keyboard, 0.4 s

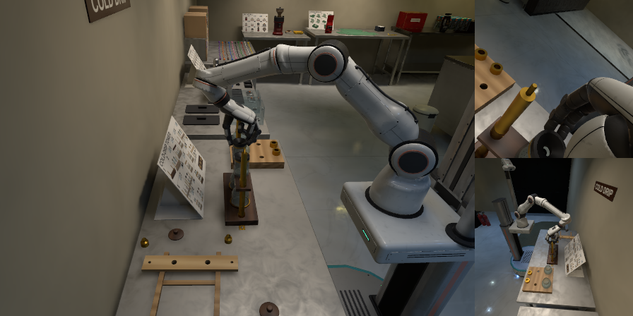R 27 579 1069, 0 100 0, 97 0 23, 50, tips 21 30 176, 34 102 178, 9 101 177, -14 60 79, -31 59 72. Base. Camera 840, 2 53 85, 100 -3 0

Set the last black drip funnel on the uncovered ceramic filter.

> f4 w1 z3 thumb -1 -21 4 index 1 12 2 middle 0 12 3
